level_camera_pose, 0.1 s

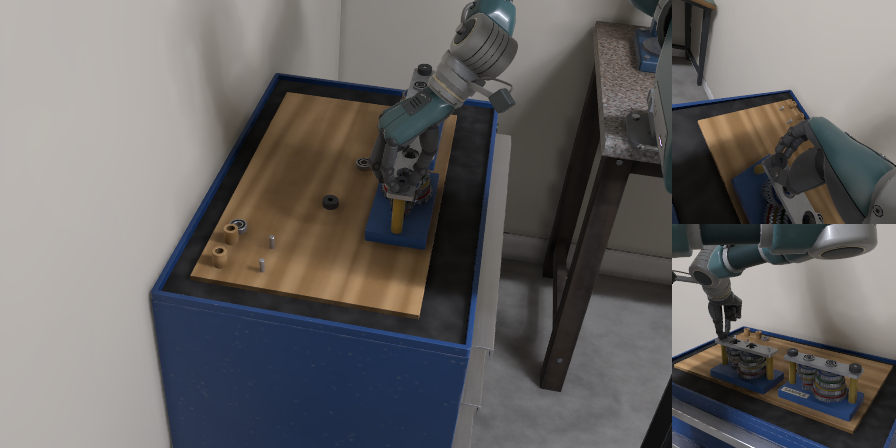R 123 704 992, -2 100 -1, -95 -3 -32, 19, tips 15 30 124, 24 64 125, 6 64 125, -10 43 56, -22 41 51. Base. Camera 831, 2 62 78, 100 -3 0
R531676498498600499405497468019t500500500i500500500m500500500r500500500l500500500 B500500500

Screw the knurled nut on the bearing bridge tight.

R530676498497600501401497515004t502513496i499493498m499494497l501500500
